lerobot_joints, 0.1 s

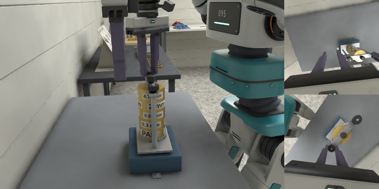R joints 135 -4 -125 85 -36 68 131, 414 45 261, 0 0 -100, 93 37 0, 30. L joints 109 38 -87 72 100 -108 -155, 534 269 327, 0 0 -100, -18 -98 0, 44. Torso joints 361. Base. Camera 612 837 473, -20 -92 -34, -97 23 -4
{"right_j1.pos": 135.5, "right_j2.pos": -4.1, "right_j3.pos": -124.6, "right_j4.pos": 85.1, "right_j5.pos": -36.3, "right_j6.pos": 67.9, "right_j7.pos": 131.4, "right_grip.pos": 23, "left_j1.pos": 108.6, "left_j2.pos": 38.3, "left_j3.pos": -87.1, "left_j4.pos": 71.7, "left_j5.pos": 99.9, "left_j6.pos": -108.3, "left_j7.pos": -155.1, "left_grip.pos": 34, "t1.pos": 361.4, "forward.pos": 0.0, "left.pos": 0.0, "turn_left.pos": 0.0}

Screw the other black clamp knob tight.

{"right_j1.pos": 139.2, "right_j2.pos": -6.8, "right_j3.pos": -129.2, "right_j4.pos": 85.3, "right_j5.pos": -29.6, "right_j6.pos": 65.3, "right_j7.pos": 153.8, "right_grip.pos": 0, "left_j1.pos": 108.6, "left_j2.pos": 38.4, "left_j3.pos": -87.1, "left_j4.pos": 71.7, "left_j5.pos": 99.9, "left_j6.pos": -108.3, "left_j7.pos": -155.0, "left_grip.pos": 34, "t1.pos": 361.4, "forward.pos": -0.1, "left.pos": 0.0, "turn_left.pos": 0.0}
